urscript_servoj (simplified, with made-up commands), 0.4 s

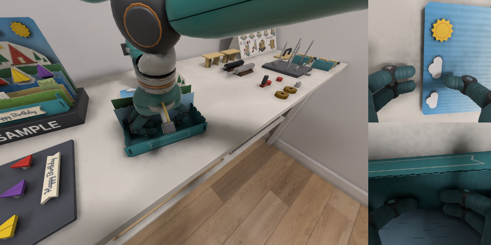R joints 86 16 -86 92 60 -71 -25, 401 118 0, 22 15 -96, -55 83 0, 32, tips 0 -25 127, 12 21 125, -12 26 131. L joints 81 44 -74 56 90 -79 62, 589 243 22, -4 -4 -100, -82 -57 6, 37, tips 0 28 129, 12 -27 131, -12 -26 131. Torso joints 473. Base. Head 11 43. Camera 188 16 230, 72 14 -68, 19 -98 0
right: servoj([1.5038, 0.2775, -1.4934, 1.6012, 1.0493, -1.2412, -0.4319])
right: rq_move(191)
right: set_thumb([0.000, -0.025, 0.127])
right: set_index([0.012, 0.021, 0.125])
right: set_middle([-0.012, 0.026, 0.131])
left: servoj([1.4081, 0.7671, -1.2875, 0.9750, 1.5647, -1.3711, 1.0878])
left: rq_move(180)
left: set_thumb([0.000, 0.028, 0.129])
left: set_index([0.012, -0.027, 0.131])
left: set_middle([-0.012, -0.026, 0.131])
set_torso([0.473])
set_base([0.000, 0.000, 0.0000])
set_head([0.1933, 0.7483])

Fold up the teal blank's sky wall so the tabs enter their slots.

right: servoj([1.5082, 0.2729, -1.5210, 1.5919, 1.0427, -1.2237, -0.4205])
right: rq_move(182)
right: set_thumb([0.000, -0.027, 0.129])
right: set_index([0.012, 0.026, 0.131])
right: set_middle([-0.012, 0.025, 0.131])
left: servoj([1.3921, 0.7506, -1.3245, 0.9684, 1.5715, -1.3206, 1.1026])
left: set_middle([-0.012, -0.027, 0.131])
set_base([0.000, 0.000, 0.0001])
